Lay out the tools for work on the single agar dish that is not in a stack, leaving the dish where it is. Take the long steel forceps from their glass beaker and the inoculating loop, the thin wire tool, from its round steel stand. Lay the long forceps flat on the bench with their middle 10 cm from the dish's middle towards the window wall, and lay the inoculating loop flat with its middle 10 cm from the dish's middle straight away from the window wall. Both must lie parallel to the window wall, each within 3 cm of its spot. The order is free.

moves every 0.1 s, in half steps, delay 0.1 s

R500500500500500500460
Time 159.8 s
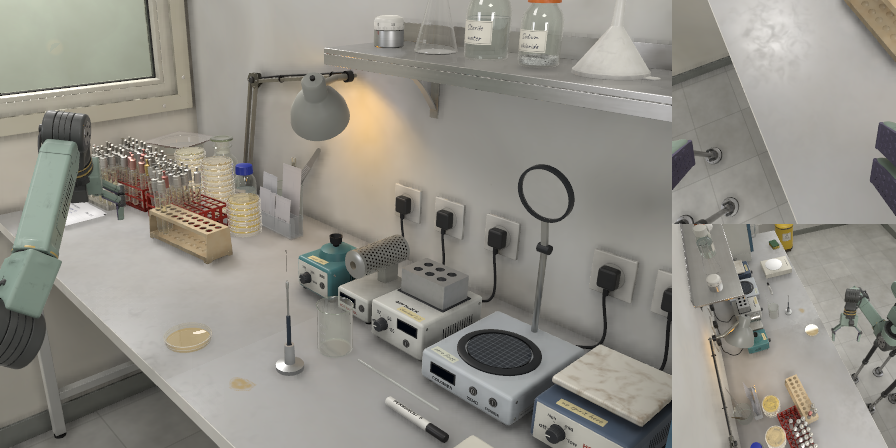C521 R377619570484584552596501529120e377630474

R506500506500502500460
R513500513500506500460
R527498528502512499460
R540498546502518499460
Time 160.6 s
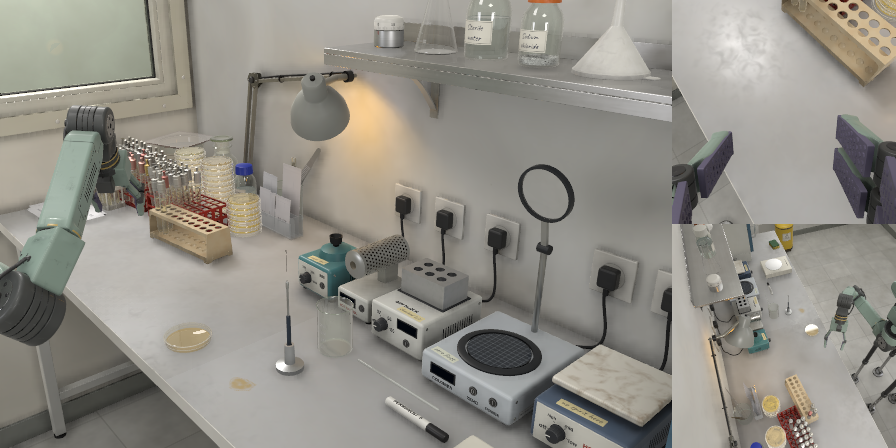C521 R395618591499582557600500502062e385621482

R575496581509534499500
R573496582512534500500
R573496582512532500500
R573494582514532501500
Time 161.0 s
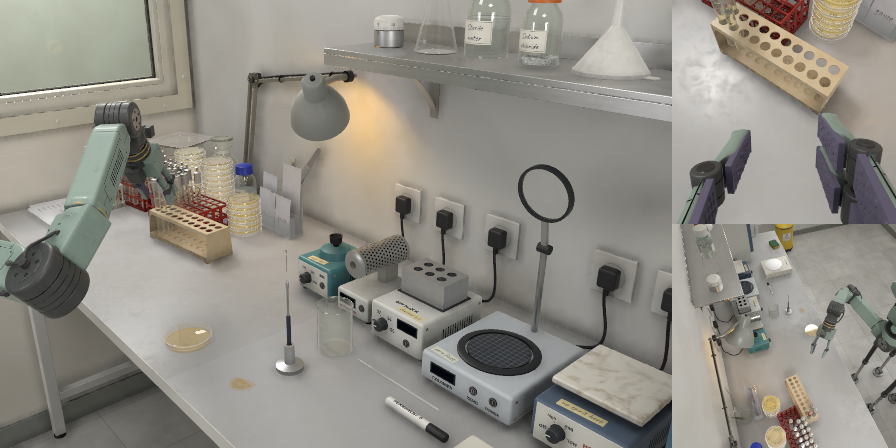C521 R412617608512578561598502478050e392614491

R573494582514532501500
R573494582515532502500
R572496580517532501500
R574496579520532502500
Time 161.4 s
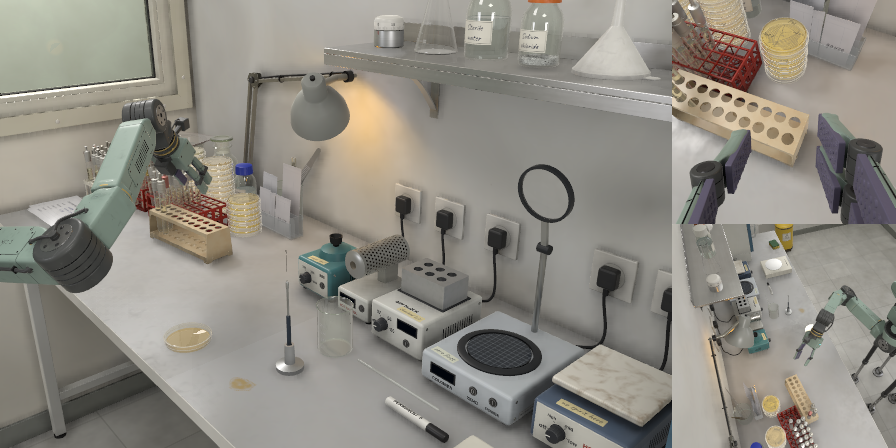C521 R427617626526571565590507457050e399609503

R574494579520530502500
R576494582521530504500
R573494582521530504500
R573494582524530504500
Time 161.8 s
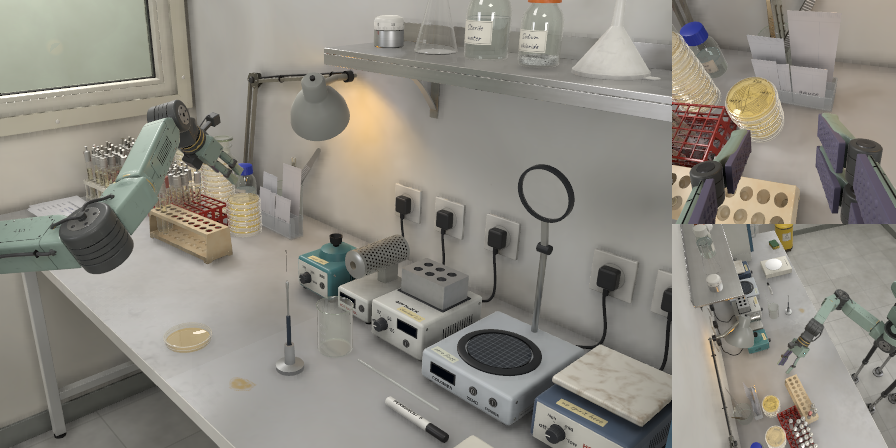C521 R442616642536564568580516442050e404607517

R572496580525528503500
R572496580526526505500
R572496580526526505500
R572496580527526507500
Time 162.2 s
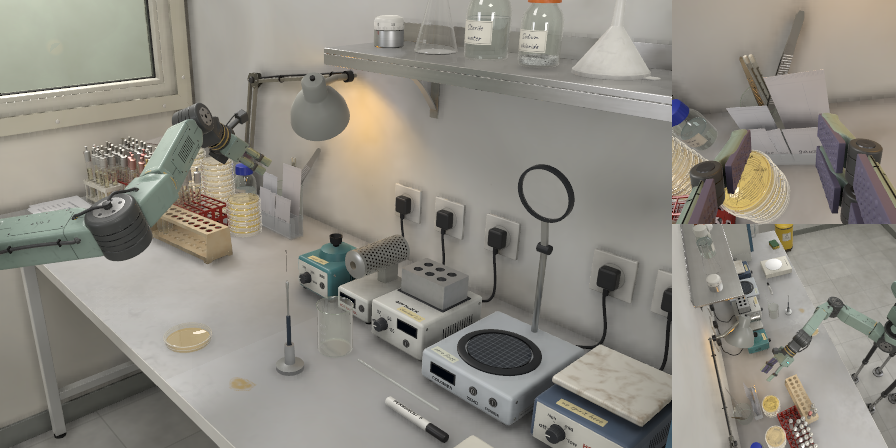C521 R458615659547553570566531432050e408610533

R569496575527524507500
R560496564524520504500
R543496547518516503500
R529496532513510502500
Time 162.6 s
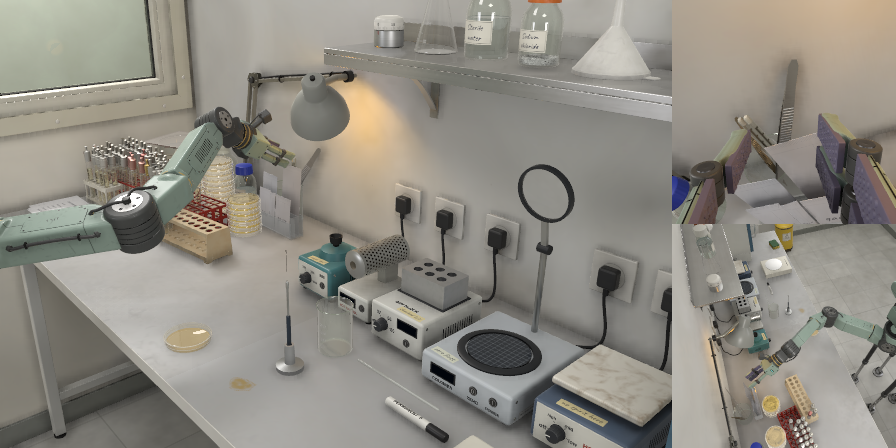C521 R471614674556543571554546429050e409613548

R518500517507506500500
hold
hold
R501500502502500499480
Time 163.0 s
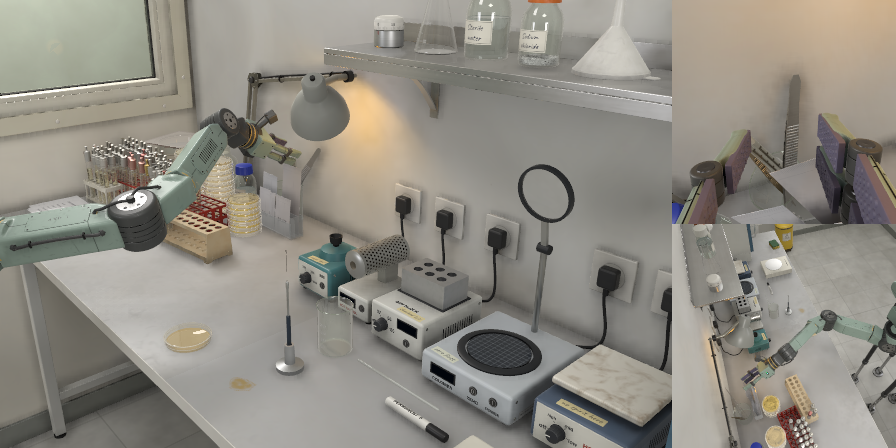C521 R472614675557541571552548429050e409614550

R509504506
R518508515
R532512525
R543518537503500501500
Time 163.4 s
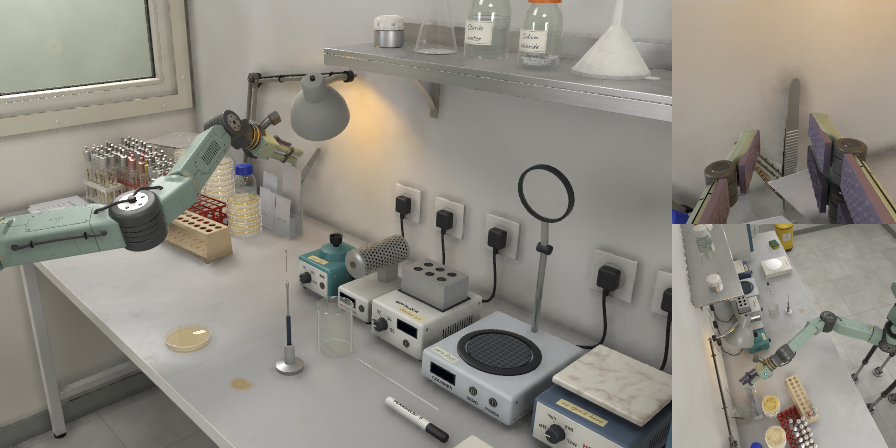C521 R478616680557541571553548430030e409615555

R548522541
R547520539
R538518535
R526514527
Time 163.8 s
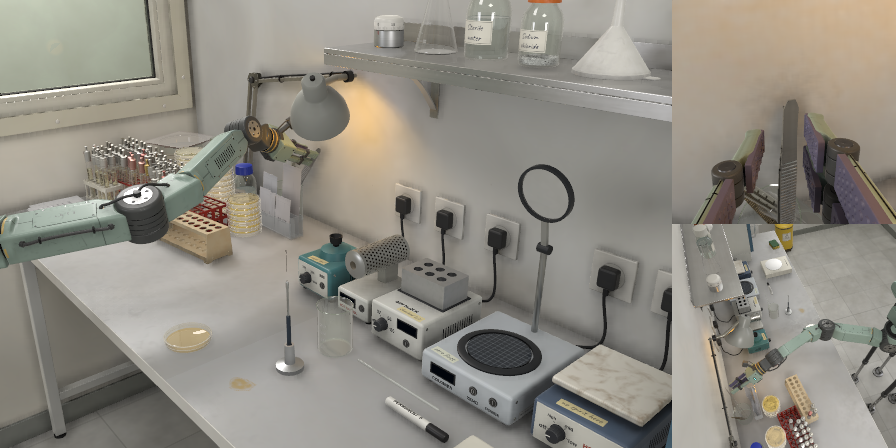C521 R486620687557541572553549430030e406617568

R518510517
R509504511
R503502505
hold
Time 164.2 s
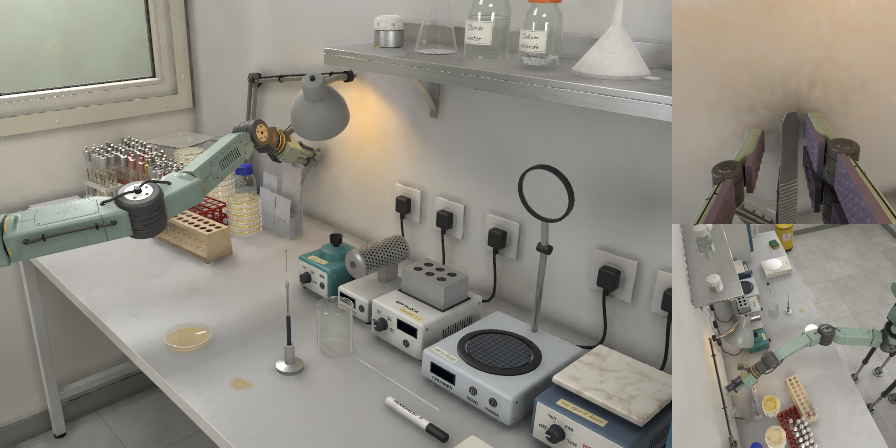C521 R489621690557540571553549430030e405617573

hold
R500500500500502500470
hold
hold
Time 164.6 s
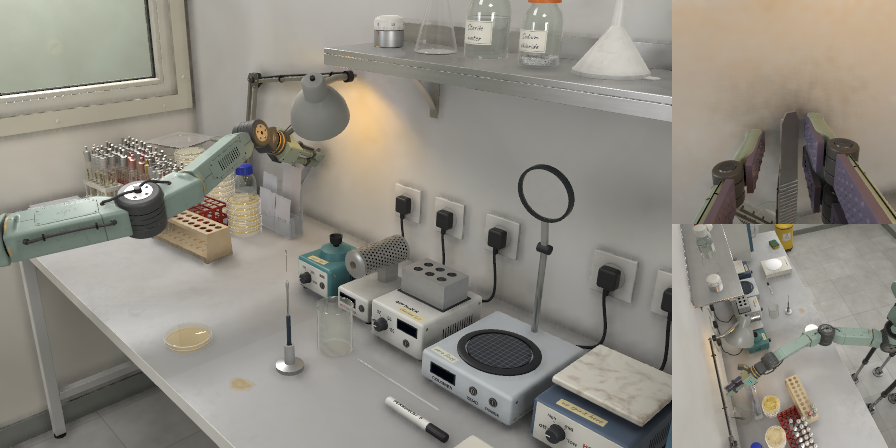C521 R489621690558540571552549430024e405617573

hold
hold
hold
hold
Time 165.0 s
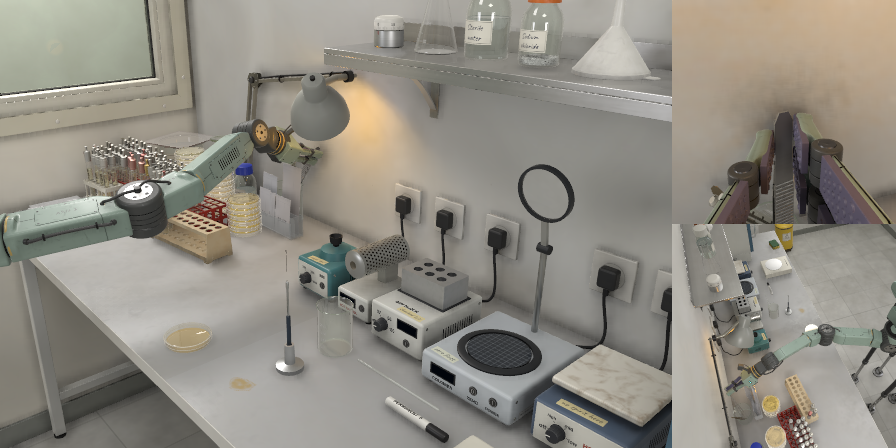C521 R489621690558540571552549430013e405617573

R498496501
R498490501501498497500
R497478499500498496500
R496466498500498496500
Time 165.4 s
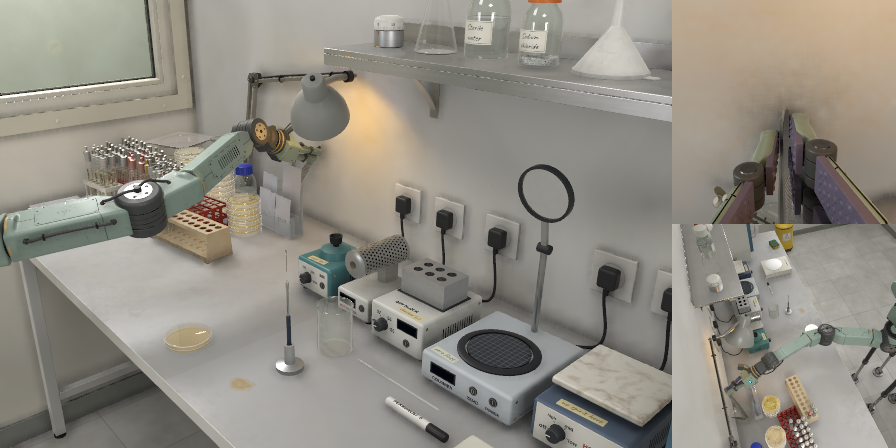C521 R488618690558539571554548430003e405616573

R494452501499498494500
R494438501499498491500
R491428501499498491500
R493422500499500491500
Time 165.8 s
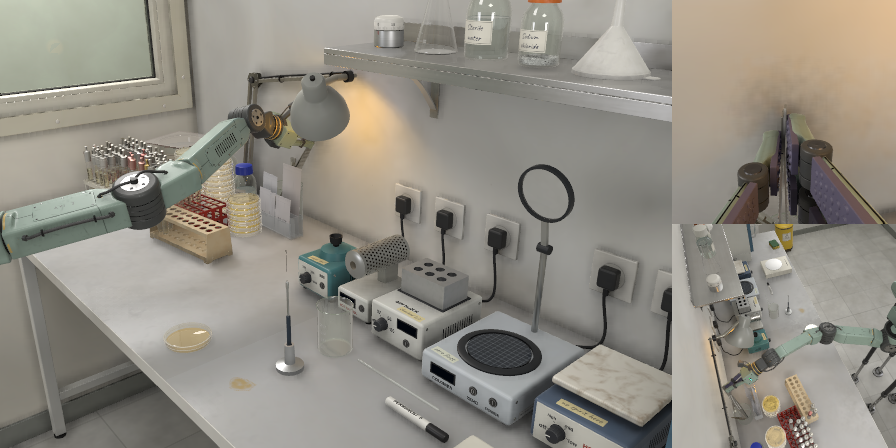C521 R487606690559537572557544431003e403610573

R490420499499500491500
R486424497500500493500
R479430489505504497500
R469438479511510503500
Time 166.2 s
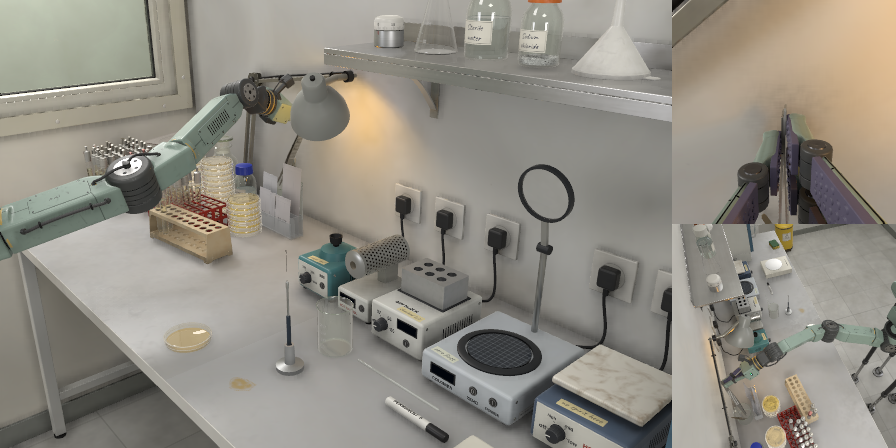C521 R484590689562533571558542430003e402602573

R462446472517512508500
R461456470519512512500
R469470477515510509500
R481482484509506506500
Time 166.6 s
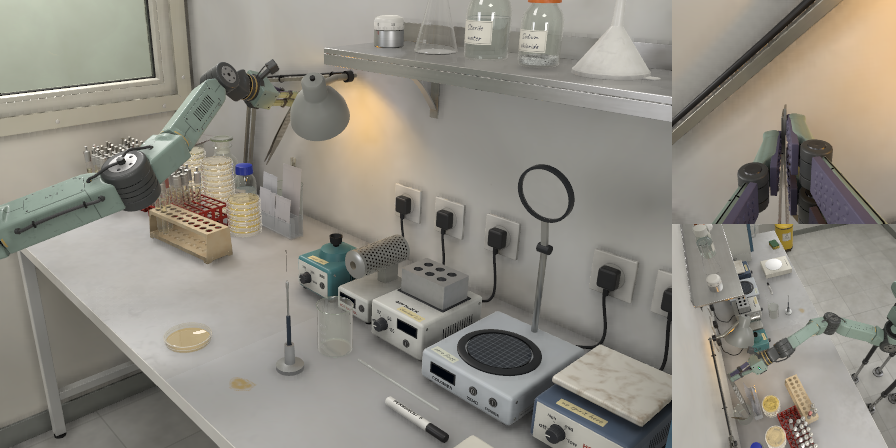C521 R475580683566529569548554431003e404599564

R491492494505502504500
R499498498
hold
hold
R492498491
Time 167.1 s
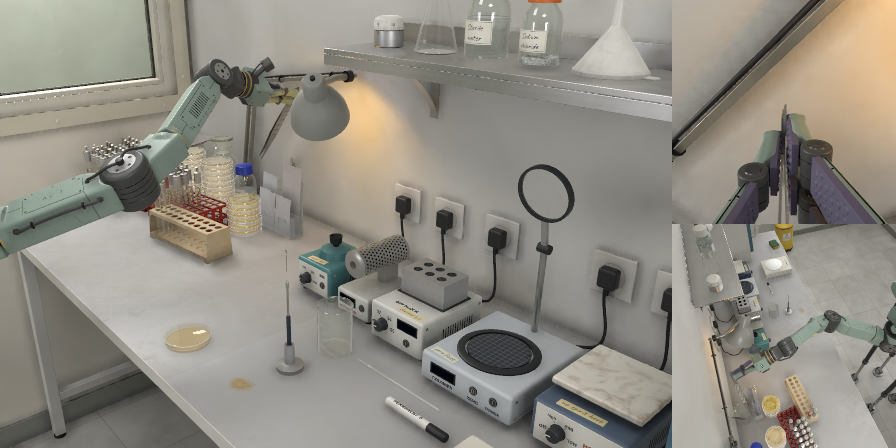C521 R475579682566528569547556432003e404599563

R482496478498500501500
R469494460496500505500
R459496445493500507500
R455508429483500510500
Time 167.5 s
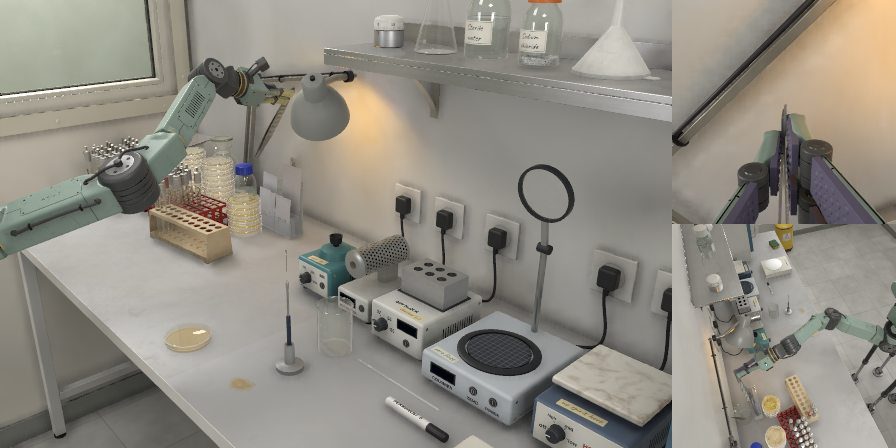C521 R468578674566532568546555430003e405597554

R455524419473498514500
R461538414467496518500
R466550410460494522500
R468558409456492524500
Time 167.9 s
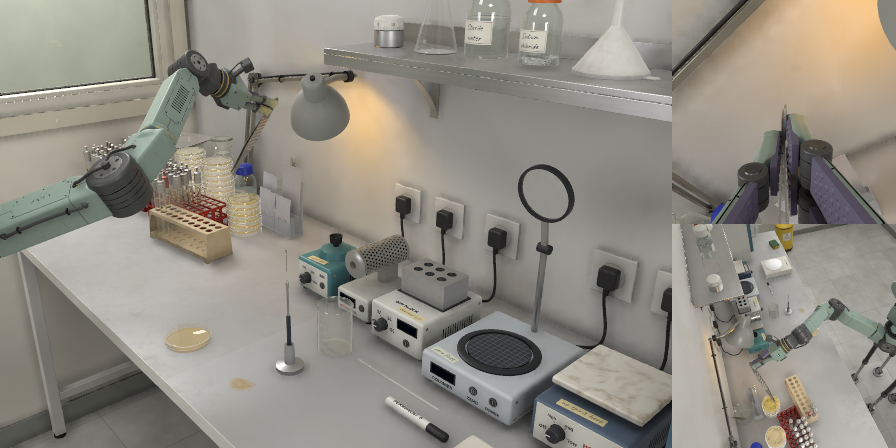C521 R461584658560551561542545421003e404593541

R467562408455490525500
R470564408456490524500
R472564412461490524500
R476568414465490524500
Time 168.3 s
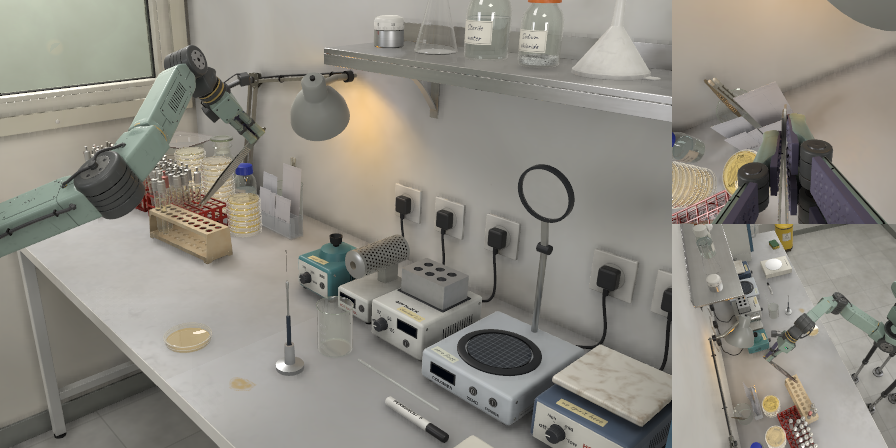C521 R454597638546577545542525413003e403592533

R477574413468488524500
R477576413471488522500
R478574418473488521500
R478574415474488523500
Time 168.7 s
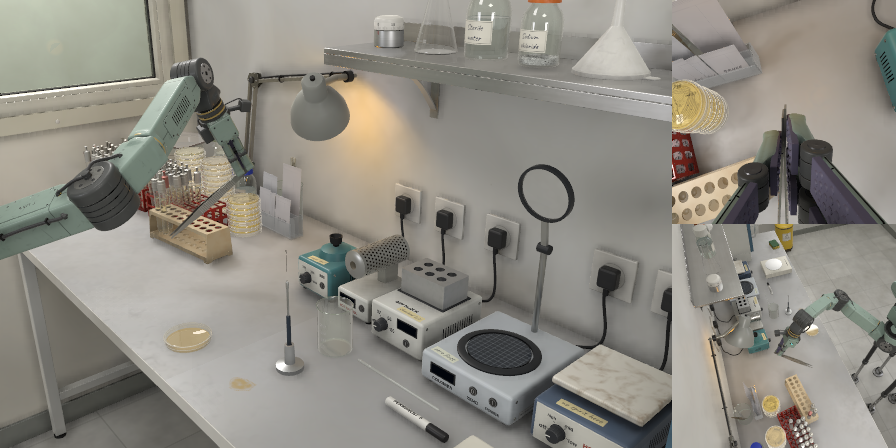C521 R449613620529591529547513412003e403596524

R479574416474488523500
R477576416474488523500
R478574418474488523500e491510463
R478574418475488525500e487500463
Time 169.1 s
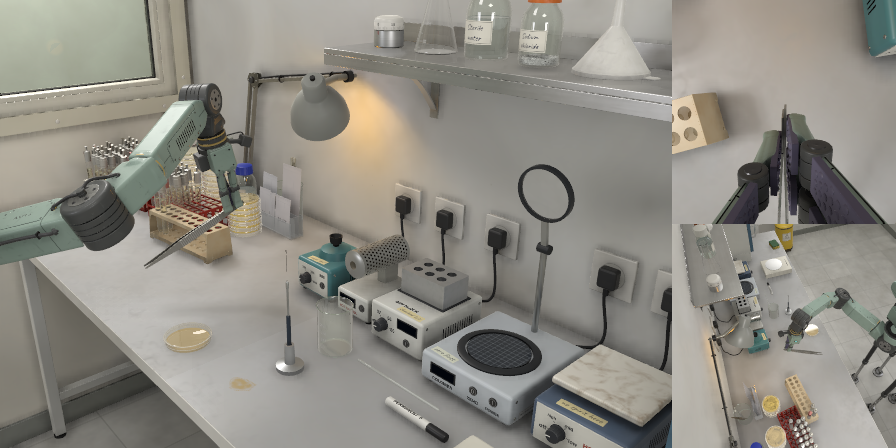C521 R444629601512598513553504415003e402600515

R479570419478488525500e484492465
R480572421480488524500e485494467
R481572427480488521500e491508473
R484574439483490518500e495510480
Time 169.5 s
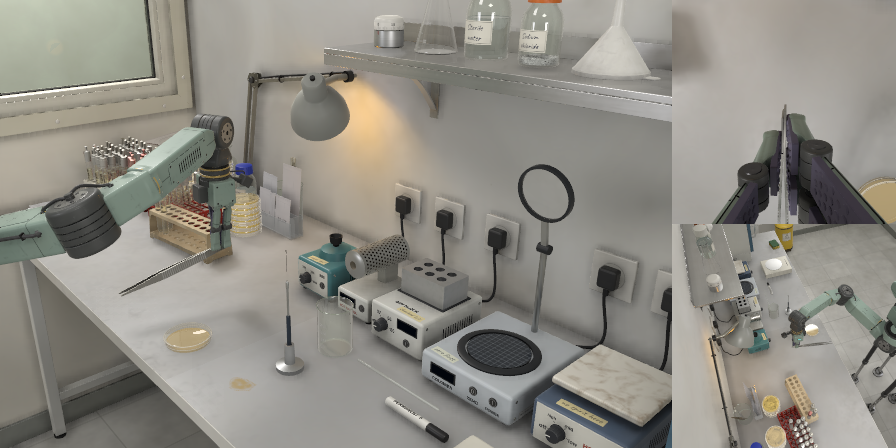C521 R439647582493600495561501421003e399600508

R488576453488492514500e494502487
R493568469492496510500
R497558483496498505500
R499546494498498504500
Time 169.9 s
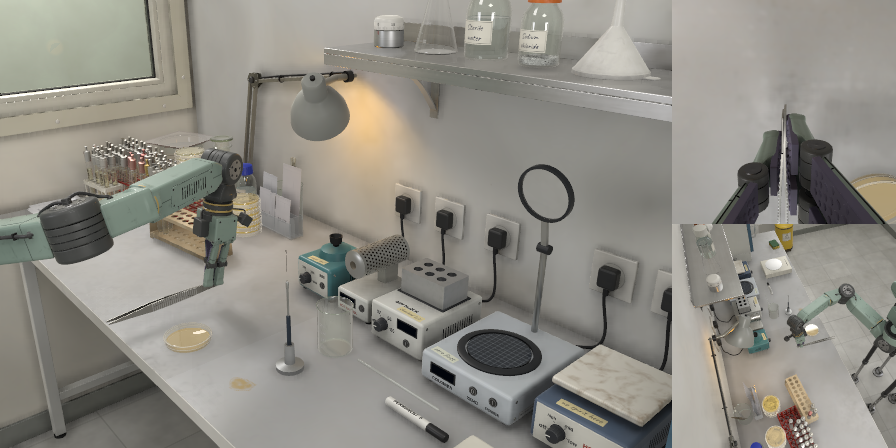C521 R437662575485598489564501423003e398603505

R498532497
R499520498
R500512500
hold
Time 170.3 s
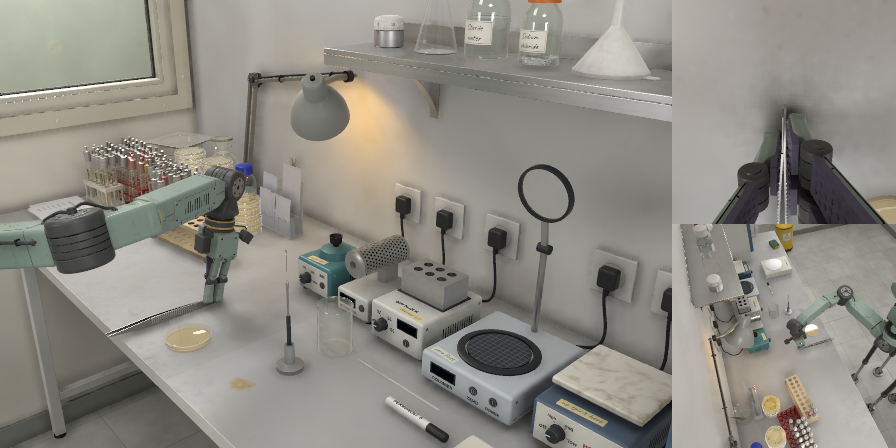C521 R437667574484598488565501424003e399605505

hold
R500500500500500500500
hold
hold
hold
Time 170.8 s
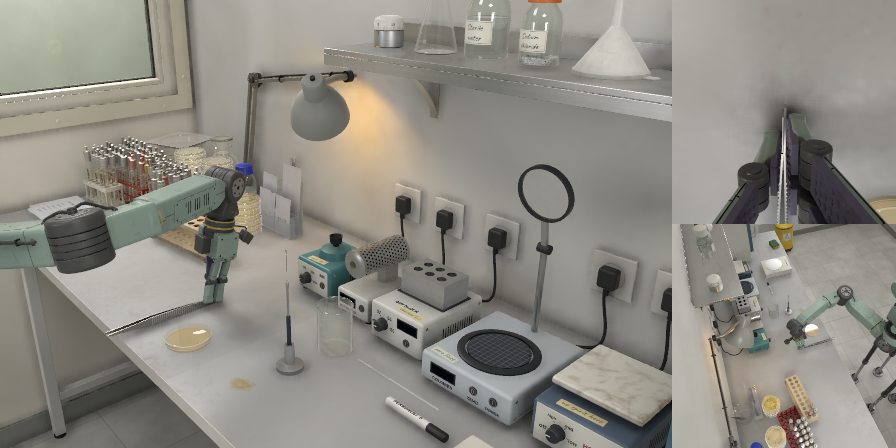C521 R436667574484598487565501424003e399605505

R501502502500500500512
hold
R500500500
hold
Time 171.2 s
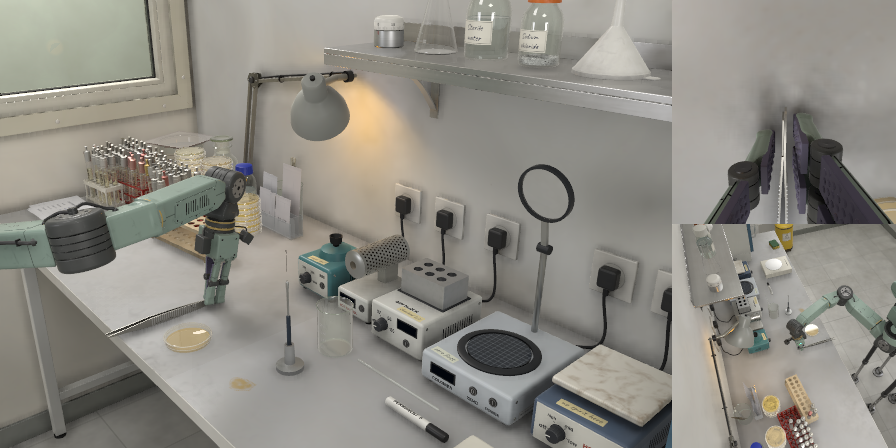C521 R437667574484598487565501424018e399605505

R500498500
R501494502
R501484502
R500466500502500499500
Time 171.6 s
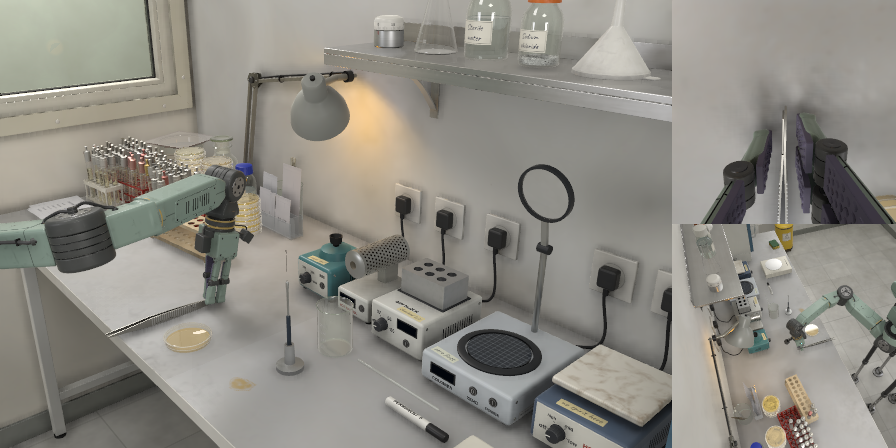C521 R437665575484598488565501424018e399605505

R502460499
R502476499e503508501
Re509536499
R502500499500500500512e509538499
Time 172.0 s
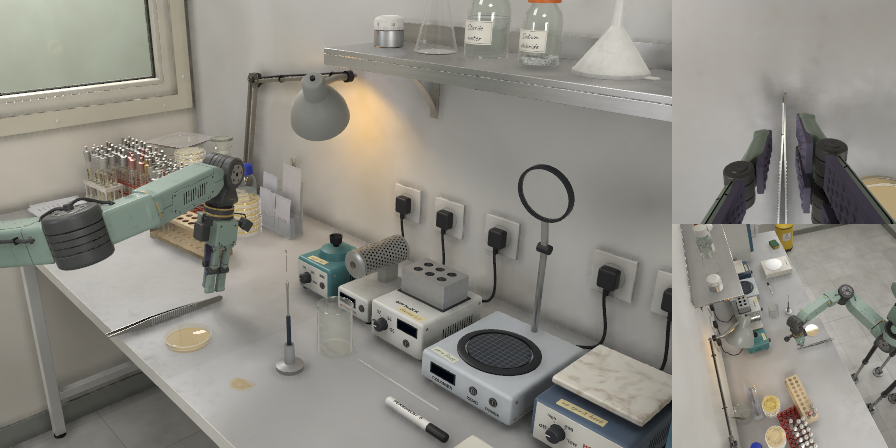C521 R437660575485598488565501424018e399606505

R504478488500502493500e494494490
R510454475501506486500e474444476
R517448455503510475500e456434454
R526456435506514464500e441456430
